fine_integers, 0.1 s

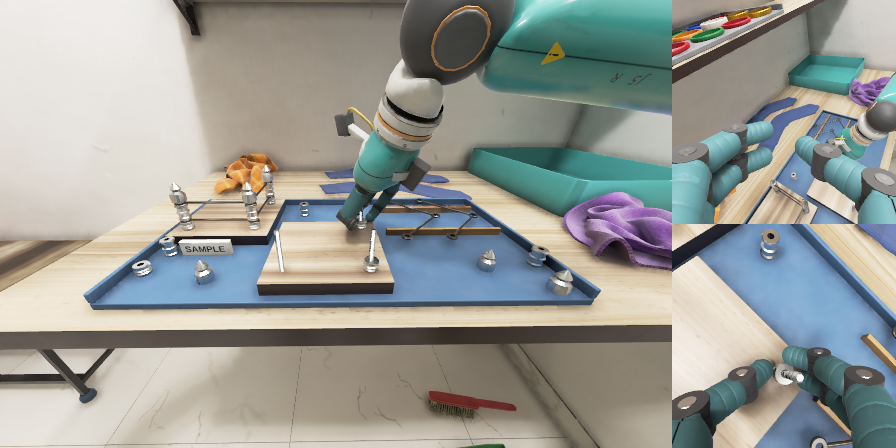R 509 -42 49, 46 19 -86, 71 -67 23, 12, tips 0 -17 145, 12 7 145, -12 17 147. L 450 180 434, 59 -71 -39, -80 -54 -24, 17, tips 0 17 144, 12 -16 145, -12 -16 145. Base. Head -1 28. Camera 192 -1 201, 89 -1 -46, -1 -100 0
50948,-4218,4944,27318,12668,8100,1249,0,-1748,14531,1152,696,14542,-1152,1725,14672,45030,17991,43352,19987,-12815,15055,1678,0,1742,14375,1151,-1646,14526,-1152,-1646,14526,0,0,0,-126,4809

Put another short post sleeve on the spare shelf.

51048,-4219,5744,27308,12663,8107,2874,0,-2429,14540,1152,2196,14642,-1151,2225,14672,43506,21222,39250,20248,-14183,13874,1182,0,1242,14275,1151,-1146,14426,-1151,-1146,14426,-4,-5,1,-124,4788
